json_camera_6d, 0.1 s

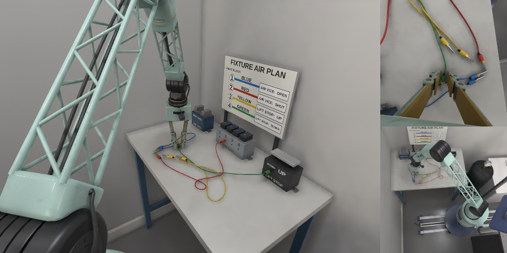R -59 94 1129, -1 86 51, -99 7 -13, 24. Camera 1485, 0 -88 -48
{"arm": {"position": [-0.059, 0.094, 1.129], "rotation": [0.144, 0.509, -0.849, -0.990, 0.069, -0.127], "gripper": 0.024}}

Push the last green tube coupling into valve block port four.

{"arm": {"position": [-0.059, 0.094, 1.129], "rotation": [0.144, 0.509, -0.849, -0.990, 0.069, -0.127], "gripper": 0.009}}
